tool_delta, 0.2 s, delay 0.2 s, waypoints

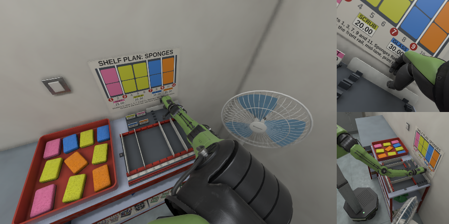R -39 659 726, -25 78 57, -31 -62 72, 26, tips 15 26 124, 24 67 125, 6 68 126, -10 40 66. Base. Head -49 46. Camera 716, 0 72 70, 100 0 0

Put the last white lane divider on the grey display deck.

R501488517501500500500t500500500m500500500r500500499 B500500500 E500500
